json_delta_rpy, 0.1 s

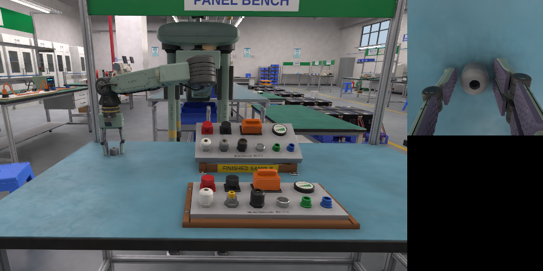R 473 -327 21, 0 0 -100, 19 -98 0, 46. Base. Camera 1429 16 336, -97 1 -26, 1 100 1

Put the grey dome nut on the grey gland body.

{"arm": {"position": {"x": 0.0, "y": 0.1, "z": -0.3}, "grip": 0.05}}
